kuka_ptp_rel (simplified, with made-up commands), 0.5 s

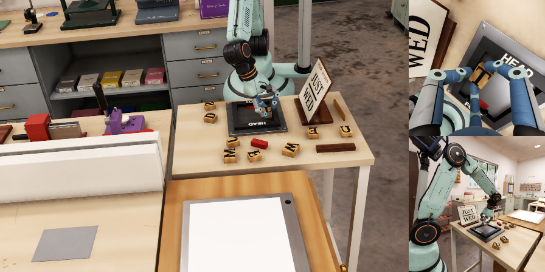R joints 0 6 114 27 57 60, 373 94 52, -8 38 -92, 20 -90 -39, 33, tips 0 -18 142, 26 9 145, -26 9 145. Torso joints 172. Base. Camera 1793 238 904, -80 -22 -55, -20 97 -10

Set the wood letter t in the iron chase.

PTP_REL {A1 -1.35, A2 0.80, A3 1.07, A4 0.15, A5 -2.36, A6 0.13}
GRIP(35.3)
SET_thumb({thumb_x 0.0, thumb_y -13.3, thumb_z 3.8})
SET_index({index_x 15.8, index_y 5.7, index_z 5.5})
SET_middle({middle_x -15.6, middle_y 5.7, middle_z 5.4})
